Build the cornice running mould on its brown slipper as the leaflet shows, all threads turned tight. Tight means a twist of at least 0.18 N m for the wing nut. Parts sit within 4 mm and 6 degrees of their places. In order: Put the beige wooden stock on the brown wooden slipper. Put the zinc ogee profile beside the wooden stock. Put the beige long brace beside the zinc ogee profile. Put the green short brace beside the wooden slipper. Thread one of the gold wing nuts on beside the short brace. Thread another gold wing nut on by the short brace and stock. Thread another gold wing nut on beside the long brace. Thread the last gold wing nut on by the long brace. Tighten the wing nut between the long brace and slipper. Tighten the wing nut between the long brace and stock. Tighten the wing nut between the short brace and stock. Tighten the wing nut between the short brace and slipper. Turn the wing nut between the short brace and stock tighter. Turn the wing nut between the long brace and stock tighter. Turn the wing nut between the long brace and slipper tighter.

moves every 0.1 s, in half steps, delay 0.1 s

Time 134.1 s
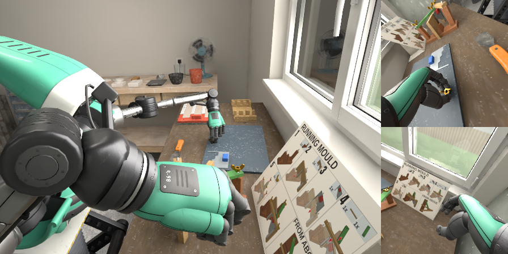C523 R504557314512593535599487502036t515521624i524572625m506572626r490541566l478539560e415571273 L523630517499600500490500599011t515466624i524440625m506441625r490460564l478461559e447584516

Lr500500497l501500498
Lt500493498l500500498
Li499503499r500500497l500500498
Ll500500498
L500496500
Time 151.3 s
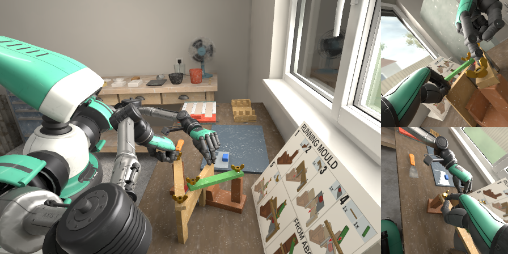C523 R472598414493600501577505563000t533578594i527612620m505540564r490537559l478538555e472558314 L513605429533575443470565569000t517448620i525444627m507448626r490459563l479460556e427588525

R528502544
R548500525i502501500
R553500496i502504498
R546502473
R526502455i500502499
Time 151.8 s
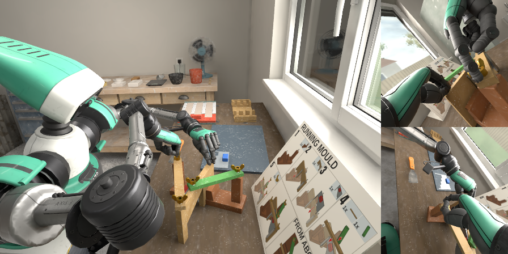C523 R479598421492600500577506564000t533578594i530608622m505540564r490537559l478538555e474558319 L513605429533575443470566569000t517447620i525444627m507448626r490459563l479460556e427588525

R502500448i499502499
R476500458i498500500
R457502478
R453502507i498497501
R461502528
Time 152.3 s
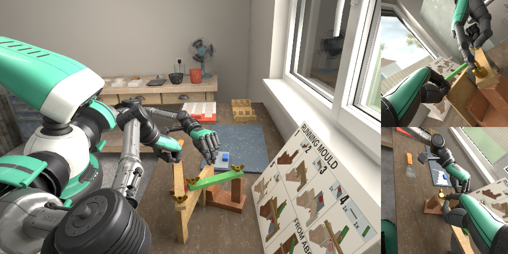C523 R476599412493600501577505564000t533578594i529613620m505540564r490537559l478538555e471559312 L513605429533575443470565569000t517447620i525444627m507448626r490459563l479460556e427588525

R482502544i500496502
R508502550
R534500540i503500500
R551500519i503501499e505504509
R553502490i502502499e494504480
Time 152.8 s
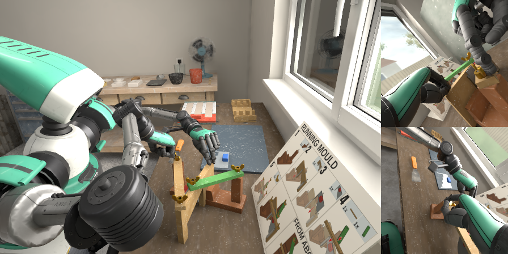C523 R474599422493600500577506564000t533578594i527605623m505540564r490537559l478538555e475557322 L513605429533575443470565569000t517447620i525444627m507448626r490459563l479460556e427588525

R542502467i501504499e488510464
R518500451i499504499e483514450
R493500448i499504499e480510449
R469502463i498501499e484500468
R455502483i498500500e492494488
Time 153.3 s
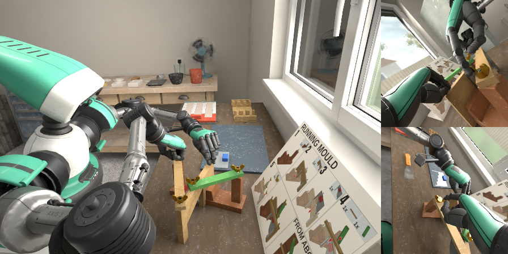C523 R479599413493600501577505564000t533578594i530613620m505540564r490537559l478538555e471559312 L513605429533575443470566569000t517447620i525444627m507448626r490459563l479460556e427588525

R463500503i498498501e501490507
R477500516i499497501e508490517
R491502514i501495502
hold
R506500496i502496501
